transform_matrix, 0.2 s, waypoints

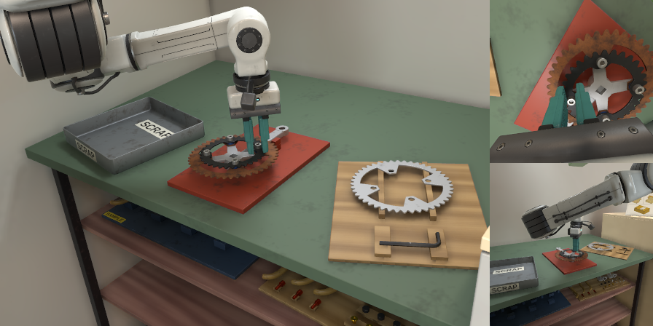R 701 113 73, 0 0 -100, -86 52 0, 18. Base. Camera 131 -679 575, 49 72 -48, 80 -60 -9
matrix: -0.516 -0.856 0.001 0.701 -0.856 0.516 0.003 0.113 -0.003 0.001 -1.000 0.073; gripper: 0.018
base: 0.000 0.000 0.000

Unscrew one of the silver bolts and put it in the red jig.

matrix: -0.517 -0.856 0.000 0.720 -0.856 0.517 0.000 0.130 0.000 0.000 -1.000 0.073; gripper: 0.017
